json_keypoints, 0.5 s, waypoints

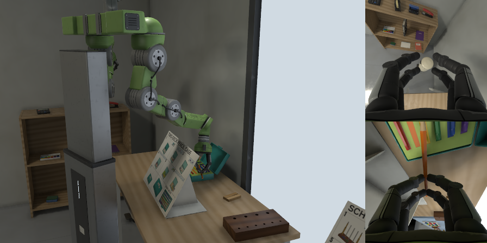R 400 -204 839, -29 -19 -94, 77 -63 -11, 2, tips 18 -9 146, 18 8 146, -18 6 145, -18 -6 145. L 380 621 1321, 42 61 -67, 90 -35 25, 25, tips 18 21 147, 18 -20 147, -18 -20 147, -18 20 147. Base. Camera -743 -1280 1489, 66 71 -24, 73 -68 0
{"right": {"points": [434.6, -181.3, 951.8, 391.7, -197.4, 840.4, 408.4, -211.2, 838.1], "thumb": [18.4, -9.3, 145.7], "index": [18.4, 8.5, 146.0], "middle": [-18.4, 5.6, 145.4], "ring": [-18.4, -5.6, 145.2]}, "left": {"points": [329.3, 548.1, 1402.2, 399.9, 613.4, 1327.0, 359.3, 629.2, 1315.9], "thumb": [18.4, 20.5, 146.8], "index": [18.4, -20.5, 146.8], "middle": [-18.4, -20.5, 146.8], "ring": [-18.4, 20.4, 146.8]}, "base": [0.0, 0.0, 0.000]}

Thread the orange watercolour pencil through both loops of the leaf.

{"right": {"points": [446.4, -107.1, 963.8, 410.7, -155.6, 859.6, 428.7, -164.3, 859.4], "thumb": [18.4, -0.2, 141.6], "index": [18.4, -5.0, 139.5], "middle": [-18.4, -6.2, 139.8], "ring": [-18.4, 6.2, 139.6]}, "left": {"points": [329.3, 548.6, 1402.1, 399.9, 613.7, 1326.8, 359.2, 629.6, 1315.8], "thumb": [18.4, 20.8, 147.1], "index": [18.4, -20.8, 146.9], "middle": [-18.4, -20.8, 146.9], "ring": [-18.4, 20.7, 146.9]}}
